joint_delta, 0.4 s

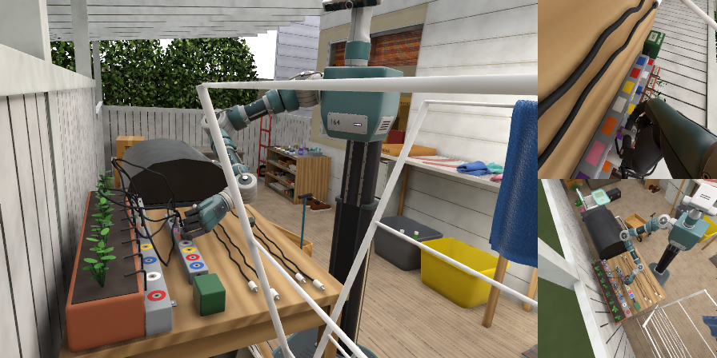R joints 52 49 -99 106 -22 -70 33, 556 -212 49, 59 -69 -42, 74 67 -7, 2, tips 16 34 106, 20 57 109, 6 45 63, -10 43 56, -22 42 50. Torso joints 811. Base. Camera 1054 484 421, -76 -61 -25, -64 77 6

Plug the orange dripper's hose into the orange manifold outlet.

R496501501497502503507498t503518490i503481487m500499501r500499500l500500500 B500500500
